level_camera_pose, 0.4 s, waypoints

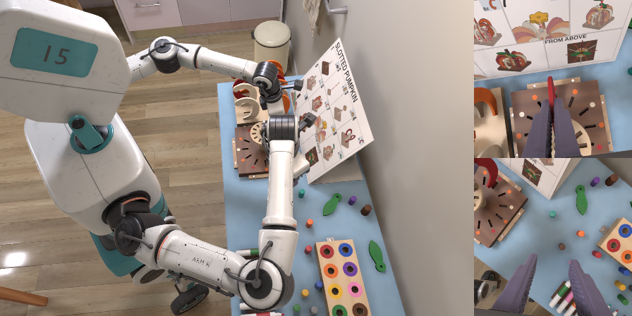R 91 834 411, 11 99 8, 56 0 -83, 47. L 108 966 676, 26 97 2, 8 0 -100, 5. Base. Camera 1138, -5 87 49, 100 6 0
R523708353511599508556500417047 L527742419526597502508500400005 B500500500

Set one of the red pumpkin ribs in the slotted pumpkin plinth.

L527744419525597502508500400000
